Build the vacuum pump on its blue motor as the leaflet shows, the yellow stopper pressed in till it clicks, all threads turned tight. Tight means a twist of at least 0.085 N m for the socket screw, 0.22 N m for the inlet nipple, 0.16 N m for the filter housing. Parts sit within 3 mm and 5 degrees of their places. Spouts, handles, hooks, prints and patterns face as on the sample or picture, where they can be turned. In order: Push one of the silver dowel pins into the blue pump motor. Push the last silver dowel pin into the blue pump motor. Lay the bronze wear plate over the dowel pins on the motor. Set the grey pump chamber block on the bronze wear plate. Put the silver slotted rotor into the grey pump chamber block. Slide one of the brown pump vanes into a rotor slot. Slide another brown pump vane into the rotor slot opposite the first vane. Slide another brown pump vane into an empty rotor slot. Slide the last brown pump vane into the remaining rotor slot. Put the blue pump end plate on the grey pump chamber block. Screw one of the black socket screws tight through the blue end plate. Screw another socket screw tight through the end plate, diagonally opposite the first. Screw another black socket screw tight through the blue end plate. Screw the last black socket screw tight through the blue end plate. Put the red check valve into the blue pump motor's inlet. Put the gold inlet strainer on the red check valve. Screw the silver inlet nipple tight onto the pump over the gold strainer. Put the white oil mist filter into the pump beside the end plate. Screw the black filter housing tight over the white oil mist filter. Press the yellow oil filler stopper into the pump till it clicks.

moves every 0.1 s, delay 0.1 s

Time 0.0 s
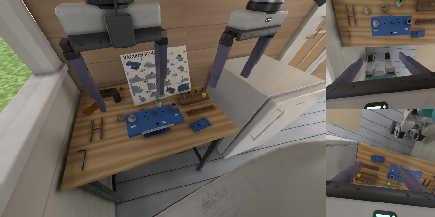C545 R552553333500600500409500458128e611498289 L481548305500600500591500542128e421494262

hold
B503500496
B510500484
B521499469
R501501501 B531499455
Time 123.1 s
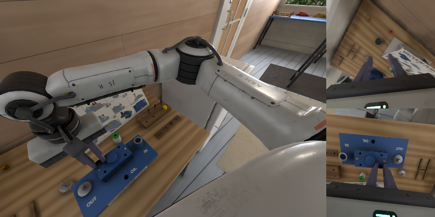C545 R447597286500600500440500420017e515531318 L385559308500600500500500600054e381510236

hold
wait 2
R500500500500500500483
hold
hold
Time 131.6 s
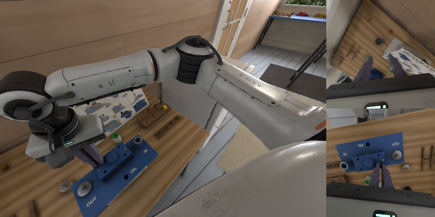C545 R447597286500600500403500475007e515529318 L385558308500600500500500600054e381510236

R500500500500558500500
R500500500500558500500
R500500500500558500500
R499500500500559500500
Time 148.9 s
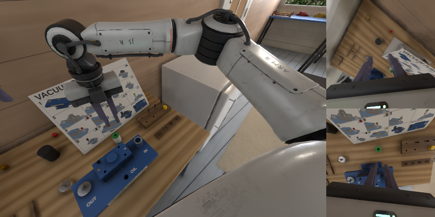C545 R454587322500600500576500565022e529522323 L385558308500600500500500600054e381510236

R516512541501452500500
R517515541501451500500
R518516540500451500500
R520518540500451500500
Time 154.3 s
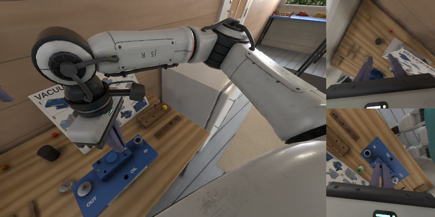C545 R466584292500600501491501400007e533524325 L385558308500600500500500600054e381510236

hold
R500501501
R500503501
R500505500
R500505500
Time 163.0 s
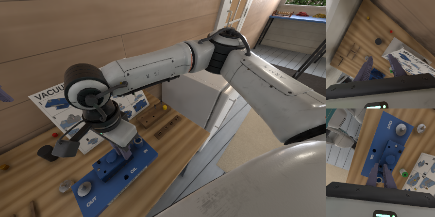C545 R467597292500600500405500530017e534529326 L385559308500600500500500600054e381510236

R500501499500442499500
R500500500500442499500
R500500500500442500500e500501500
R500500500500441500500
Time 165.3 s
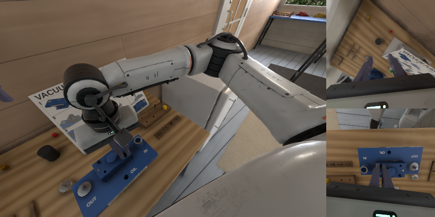C545 R467596292500600500408500460007e534529326 L385558308500600500500500600054e381510236

R500500500500559500500
R500500500500559500500
R500500500500558500500
R500500500500558500500
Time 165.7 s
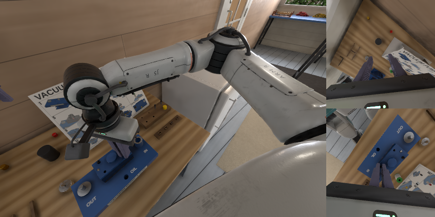C545 R467596292500600500411500545007e534527326 L385558308500600500500500600054e381509236

R500500500500558500500
R500500500501558500500
R500500500500559500500
R500500500500559500500
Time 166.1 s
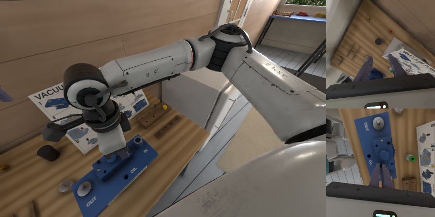C545 R467596292500600500477500597007e534525326 L385558308500600500500500600054e381509236

R500500500500558500500
R500500501501558500500
R500500501501558500500e499490498
R500500501500558500500
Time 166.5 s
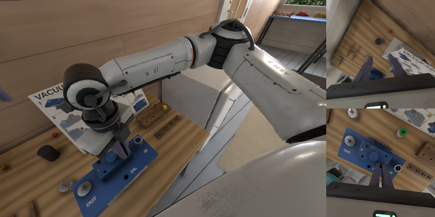C545 R467596292500600500551500586007e534524325 L385558308500600500500500600054e381509236

R500500501500559500500
R500500501501559500500
R500500501501558500500
R500500501500558500500
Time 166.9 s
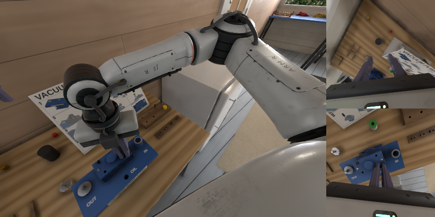C545 R467597292500600500600500506007e534520325 L385558308500600500500500600054e381510236

R500500501500558500500
R500500501501555500500
R500500501501534500500
R500500501500512500500
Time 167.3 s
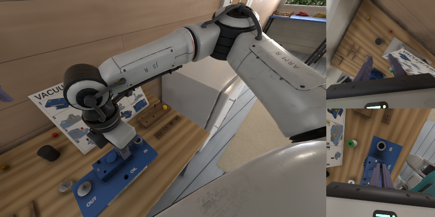C545 R467597292500600500573500432007e534517324 L385558308500600500500500600054e381510236

R500500501500502500500
hold
R500500501500500500510
hold
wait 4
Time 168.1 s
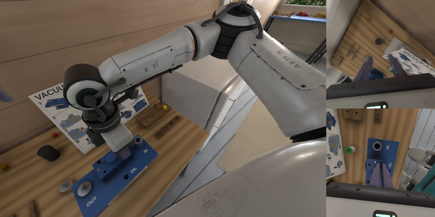C545 R467597292500600500570500428007e534517324 L385558308500600500500500600054e381510236

hold
hold
R500500500500496500500
R500500499500476500500
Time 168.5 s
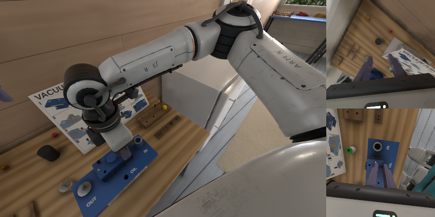C545 R467597292500600500571500430017e534517324 L385558308500600500500500600054e381510236

R500500499500454500500e498503500
R500500500500443500500
R500500500501442500500
R500501500501442500500
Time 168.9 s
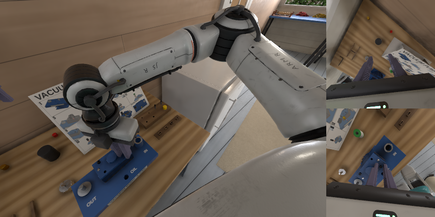C545 R466597292500600500599500488017e534519324 L385559308500600500500500600054e381510236

R500500500500442500500
R500500500500442500500
R500500500500442500500
R501500500500441499500
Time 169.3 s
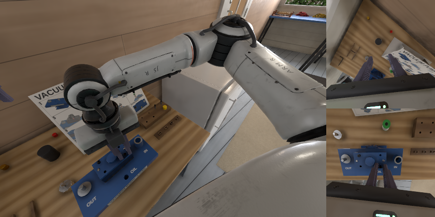C545 R467597292500600500565500576017e534523325 L385559308500600500500500600054e381510236

R500500500500442500500
R500500500500442500500
R500500500500442500500
R500500500500442500500
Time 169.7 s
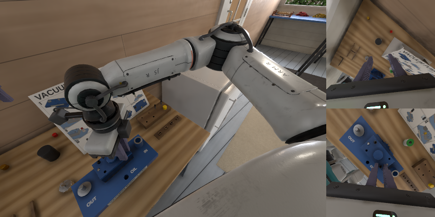C545 R467597292500600500484500599017e534526326 L385559308500600500500500600054e381510236

R500500500500442500500e500501500
R500500500500441500500
R500500500500441500500
R500501500500442499500
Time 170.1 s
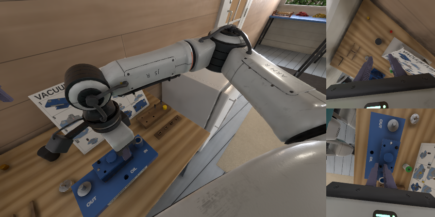C545 R467597292499600500414500551017e534528326 L385558308500600500500500600054e381510236

R500500500500442499500
R499500500500442500500
R500500500500442500500
R501500500500442500500
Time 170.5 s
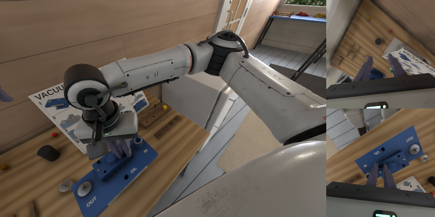C545 R466597292500600500403500477017e534529326 L385558308500600500500500600054e381510236

R500500500500442500500
R500500500500442500500
R500500500500446500500
R500500500501466500500
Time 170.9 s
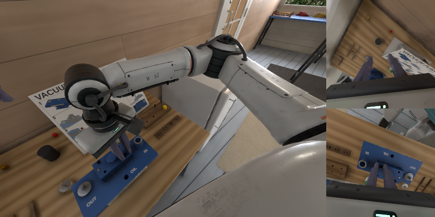C545 R467597292500600500462500407017e534532326 L385558308500600500500500600054e381510236

R500500500501487500500
hold
hold
R500500500500501500483
hold
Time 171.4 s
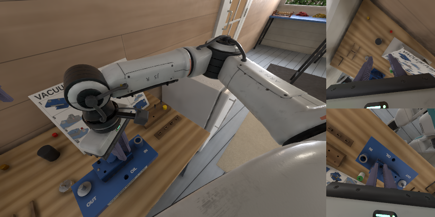C545 R467597292500600500473500404017e534532326 L385558308500600500500500600054e381510236

hold
hold
hold
hold
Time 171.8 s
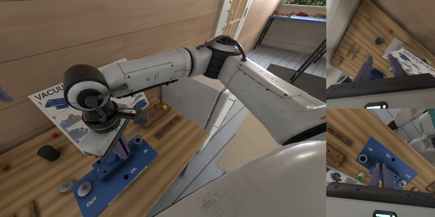C545 R467597292500600500473500404007e534532326 L385558308500600500500500600054e381510236

R500500501500504500500
R500500501500524500500e501495500
R500500501500546500500
R500500501500556500500
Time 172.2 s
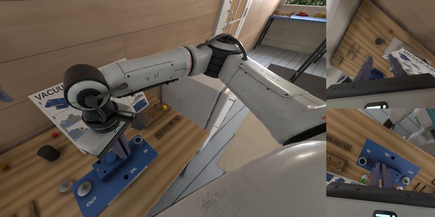C545 R467597292500600500441500419007e534530326 L385558308500600500500500600054e381510236

R500500501500558500500
R500500501500558500500
R500500501500558500500
R500500501500558500500
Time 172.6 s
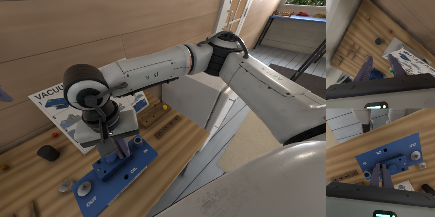C545 R467597292500600500402500482007e534530326 L385558308500600500500500600054e381510236

R500500501500559500500
R500500501500559500500e500492499
R500500501500558500500
R500500501500558500500
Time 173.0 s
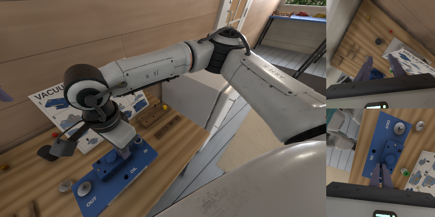C545 R467597292500600500430500572007e534527326 L385558309500600500500500600054e381510236

R500500501500558500500
R500500501500558500500
R500500501500558500500
R500500501500559500500
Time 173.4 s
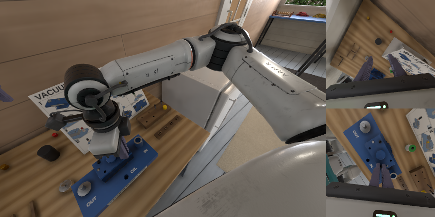C545 R467597292500600500510500600007e534525326 L385558308500600500500500600054e381510236

R500500501500559500500
R500500501500558500500
R500500501500558500500e500489498
R500500501500558500500
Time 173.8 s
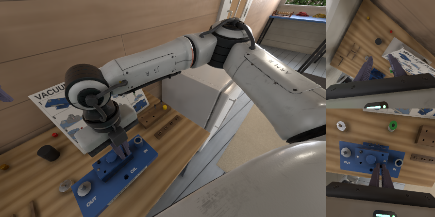C545 R467597292500600499583501556007e534522325 L385558308500600500500500600054e381510236

R500500501501558500500
R500500501500558499500
R500500501500558500500
R500500501500559500500
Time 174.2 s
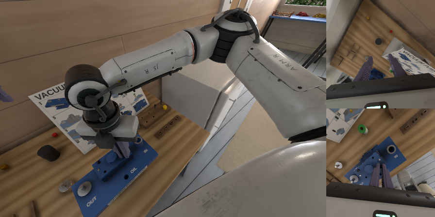C545 R467597292500600499599500484007e534520325 L385559308500600500500500600054e381510236

R500500501500555500500
R500500501501534500500
R500500501501512500500
hold
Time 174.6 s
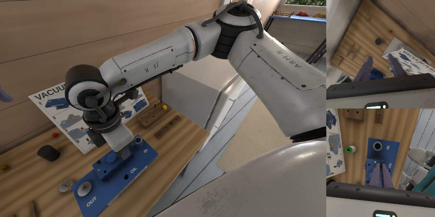C545 R467597292500600500570500429007e534517324 L385559308500600500500500600054e381510236

hold
R500500501500500500510
hold
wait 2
R500500500500496500500
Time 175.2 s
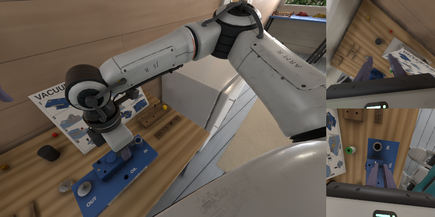C545 R467597292500600500570500428017e534517324 L385559308500600500500500600054e381510236

R500500499500475500500
R500500499500454500500
R500501500500444500500
R500500500500442500500
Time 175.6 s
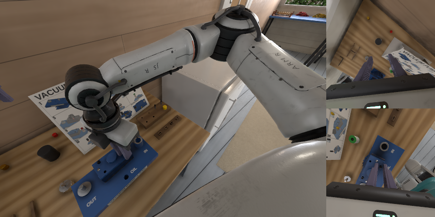C545 R467597292500600500597500477017e534520325 L385559308500600500500500600054e381510236

R500500500500442500500
R500500500500442500500
R500500500501442500500
R500500500500442500500e499503500
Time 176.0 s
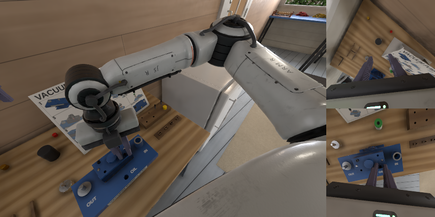C545 R467597292500600500580500560017e534523325 L385559308500600500500500600054e381510236

R500500499500442500500
R500500500500442500500
R500500500500442500500
R500500500500442500500
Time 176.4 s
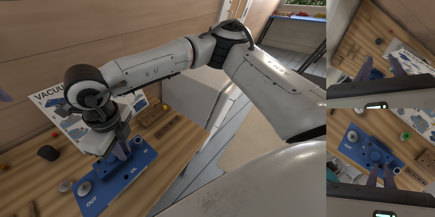C545 R467597292500600500517500599017e534524325 L385558308500600500500500600054e381510236

R500500500500442500500
R500500500500442500500
R500500500500442500500
R500500500500441500500
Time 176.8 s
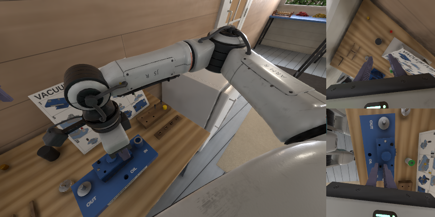C545 R467597292500600500428500569017e534528326 L385558308500600500500500600054e381509236

R500500500500441500500
R500500500500442500500e500500500
R500501500500442499500
R500500500500442499500
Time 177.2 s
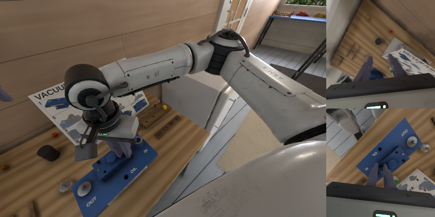C545 R467597292500600500400500500017e534529326 L385558308500600500500500600054e381510236

R500500500500442500500
R500500500500442500500
R500500500500442500500
R499500500500446500500
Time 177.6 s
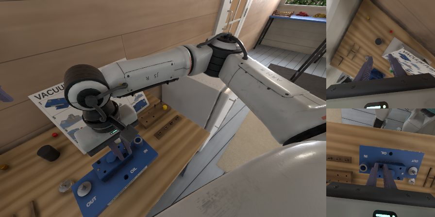C545 R467597292500600500445500417017e534531326 L385558308500600500500500600054e381510236

R500500500500466500500
R500500500500488500500
hold
hold
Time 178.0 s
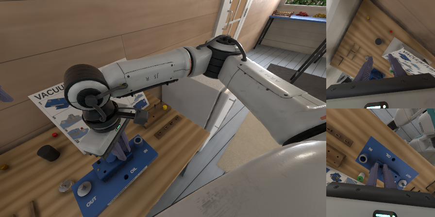C545 R466597292500600500472500404017e534532326 L385558308500600500500500600054e381510236

R500500500500500500483
hold
hold
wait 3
R501500501500513500500
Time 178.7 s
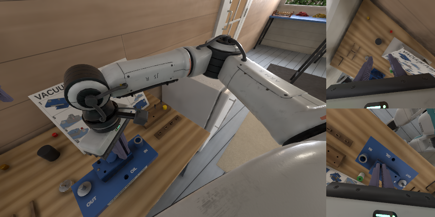C545 R466597292500600500472500404007e534532326 L385558308500600500500500600054e381510236

R501500501500536500500
R501500500500553500500
R500500500500558500500e499493499
R500500500500558500500
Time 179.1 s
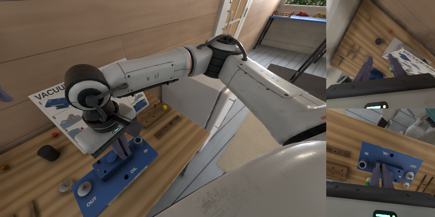C545 R467597292500600500425500434007e534530326 L385558308500600500500500600054e381510236

R500500500500558500500
R500500500500558500500
R500500500500558500500
R500500500500558500500
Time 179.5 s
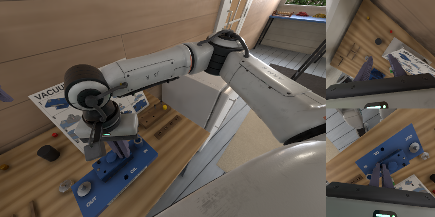C545 R467597292500600500401500515007e534529326 L385558308500600500500500600054e381510236

R500500500500558500500
R500500500500558500500
R499500500500558500500e499494499
R499500500500558500500
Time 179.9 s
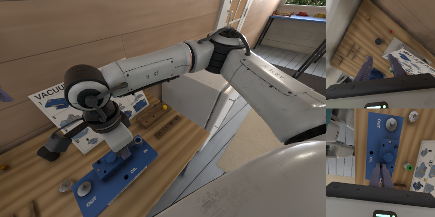C545 R467597292500600500447500585007e534527326 L385558308500600500500500600054e381509236

R499500500500559500500
R499500501500559500500
R499500501500558501500
R499500501501558501500e501491499
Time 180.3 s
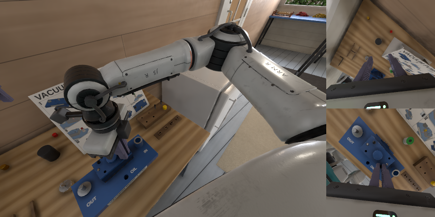C545 R467597292501600500532500595007e534525326 L385558308500600500500500600054e381510236

R499500501501558500500
R499500501500558500500
R499500501500558500500
R500500501501558500500
